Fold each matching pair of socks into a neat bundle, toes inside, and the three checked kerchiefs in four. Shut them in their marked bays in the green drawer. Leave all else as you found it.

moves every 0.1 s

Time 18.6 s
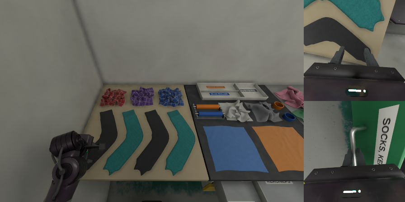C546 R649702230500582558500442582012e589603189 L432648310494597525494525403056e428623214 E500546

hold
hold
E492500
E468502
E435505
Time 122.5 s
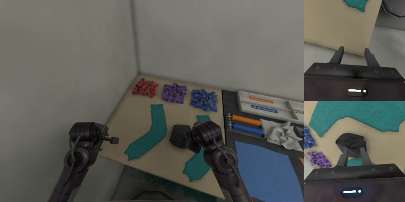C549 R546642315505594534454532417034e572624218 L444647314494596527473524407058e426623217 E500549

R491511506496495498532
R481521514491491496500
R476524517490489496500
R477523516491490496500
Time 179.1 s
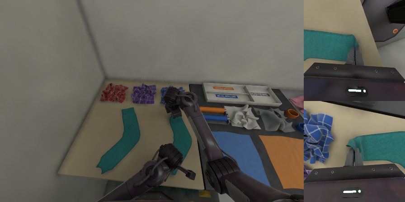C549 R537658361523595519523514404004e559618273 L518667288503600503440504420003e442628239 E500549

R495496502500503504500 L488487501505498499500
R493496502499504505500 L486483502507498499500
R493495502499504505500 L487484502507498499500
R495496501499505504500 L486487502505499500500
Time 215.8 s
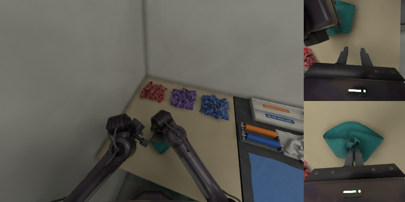C549 R512659327503599517466517407005e559627244 L485646319520595523436530429034e431626242 E500549

hold
hold
R499500493
R499501488
R499502485
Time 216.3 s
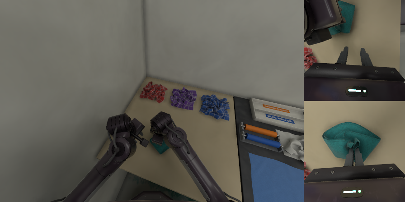C549 R512659324503598517466517407005e560627243 L485646319520595523436530429034e431626242 E500549

R499502485e510500494
R498502486e511500496
R499502487
hold
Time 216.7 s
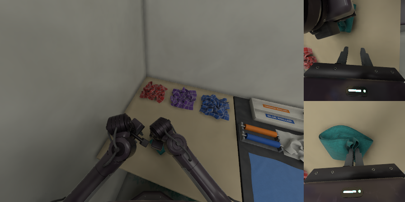C549 R511660318503598517466517407005e564627240 L485646319520595523436530429034e431626242 E500549

R500500496
hold
hold
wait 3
R499500497500500500531
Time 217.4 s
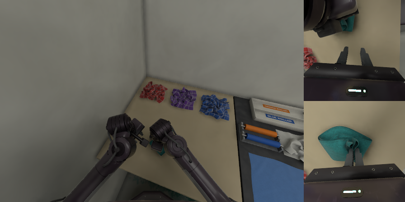C549 R511661318503599517466517407005e565627240 L485646319520595523436530429034e431626242 E500549

R499500494
R499500493
R499500493
R498500493e507499501
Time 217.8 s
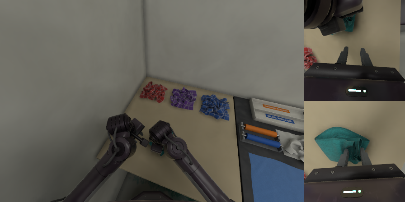C549 R510661315503599517466517407036e566627239 L485646319520595523436530429034e431626242 E500549

R498500493
R500500496
hold
hold
hold
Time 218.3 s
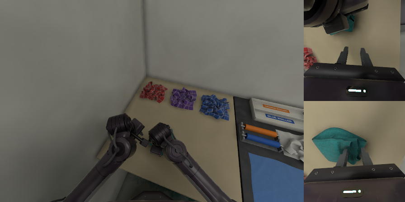C549 R510661314503599517466517407036e568627239 L485646319520595523436530429034e431626242 E500549

hold
Re504499506
hold
Re507498509
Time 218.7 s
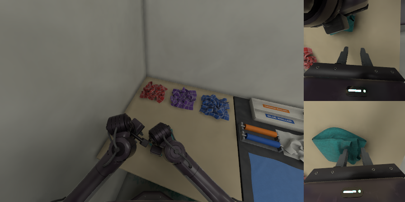C549 R510661314503599517466517407036e569627240 L485646319520595523436530429034e431626242 E500549

R500499499501500500514
R499493499e505499508
R498487498502500501500e504499508
R497484498503500501500e504499507
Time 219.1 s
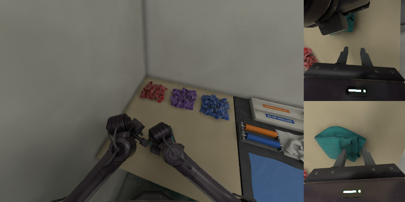C549 R509657313502598519466519408050e572626244 L485646319520595523436530429034e431626242 E500549

R498485498e502499506
R499490499501500500500
R499496499
hold
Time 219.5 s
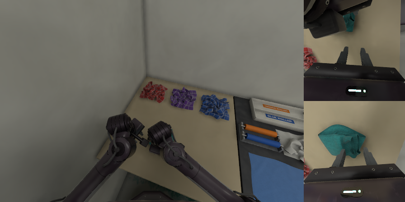C549 R509654313502598521466520408050e573625246 L485646319520595523436530429034e431626242 E500549

hold
R500504501499500500522
R499508503498500499500
R499510504498500498500
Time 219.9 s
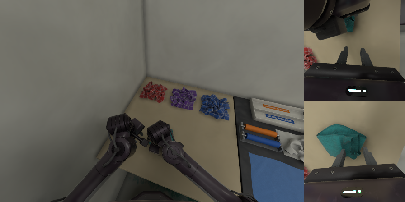C549 R508656314503598519466519408050e571626246 L485646319520595523436530429034e431626242 E500549

R499510504498500498500
R499510503497500499500
R499509503497500499500
R499505502
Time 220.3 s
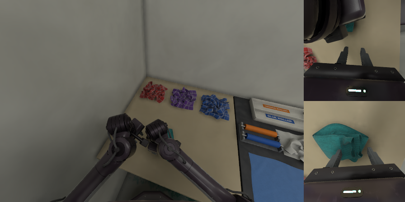C549 R508661316505599514467515407072e568626247 L485646319520595523436530429034e431626242 E500549

hold
hold
hold
R500504499
R500508499
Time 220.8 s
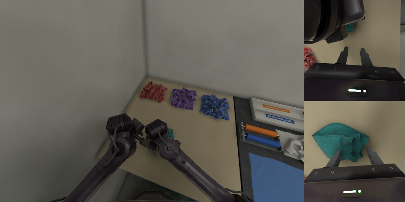C549 R508662316505599515467516407072e568626247 L485646319520595523436530429034e431626242 E500549

R500509499
R500508499
R500505499
hold
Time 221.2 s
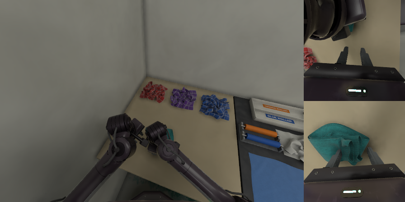C549 R508665316505599515467516407072e568626246 L485646319520595523436530429034e431626242 E500549

hold
R501501499500500500497
hold
hold
R500500499500500500497
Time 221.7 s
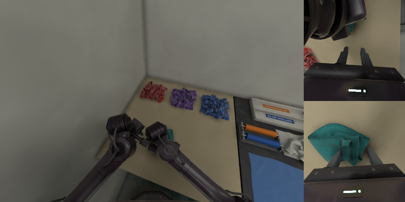C549 R508665316505599515467516407069e568626246 L485646319520595523436530429034e431626242 E500549

hold
R500500498499500500497
hold
R500501499500501500497
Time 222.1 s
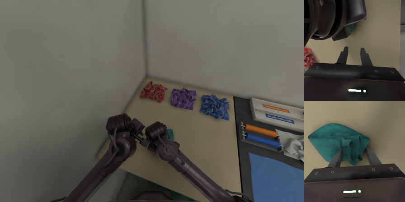C549 R508665316506599515467516407065e568626246 L485646319520595523436530429034e431626242 E500549

hold
R501500499500500500497
hold
R500500498499500500497
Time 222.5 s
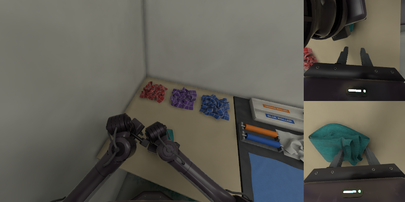C549 R508665316506599515466516407059e568626246 L485646319520595523436530429034e431626242 E500549

hold
R500501499500500500497
hold
R500500499500500501497
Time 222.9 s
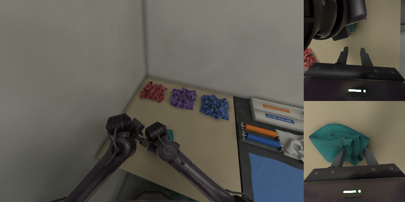C549 R508665316506599515466516407054e568626246 L485646319520595523436530429034e431626242 E500549

hold
R500501498499500500497
hold
R500500499500500500497
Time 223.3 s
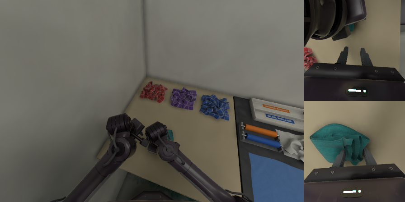C549 R508665316506599515466516407049e568626246 L485646319520595523436530429034e431626242 E500549

hold
R500501498499500500497
hold
R500501499500500500497
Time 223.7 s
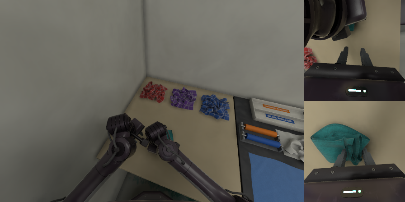C549 R508665316506599515466516407044e568626246 L485646319520595523436530429034e431626242 E500549

hold
R500501498499499500497
hold
R500501498499500500497
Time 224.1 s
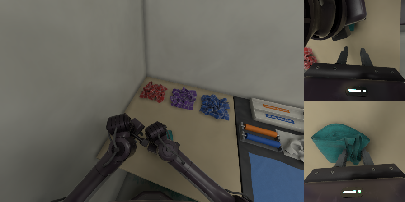C549 R508665316506599515467516407039e568626246 L485646319520595523436530429034e431626242 E500549

hold
R500501498500500501497
hold
R500501498499500500497
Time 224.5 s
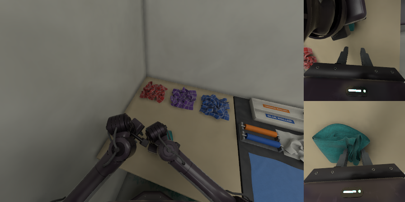C549 R508665316505599515466516407034e568626246 L485646319520595523436530429034e431626242 E500549

hold
R500501499500500500497
hold
R500502498499500500497
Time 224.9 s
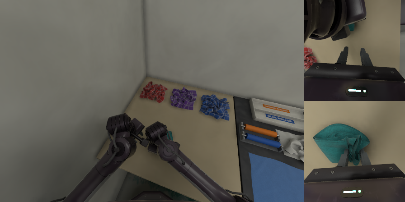C549 R508665316505599516466516407030e568626246 L485646319520595523436530429034e431626242 E500549

hold
R500501498500500500497
hold
R500502498499500500497
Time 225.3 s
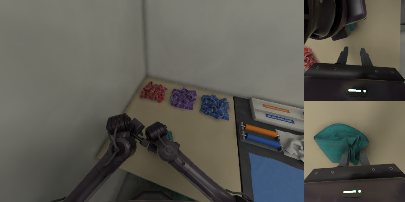C549 R508665316506599516466517407026e568626246 L485646319520595523436530429034e431626242 E500549

hold
R500502498499500500497
hold
R500502498500500500497
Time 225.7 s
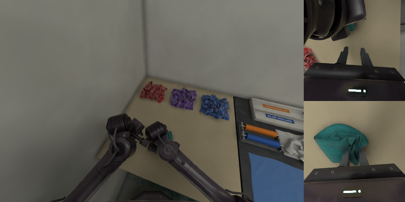C549 R508665316506599515466516407022e568626246 L485646319520595523436530429034e431626242 E500549

hold
R500502498499500500497
hold
hold
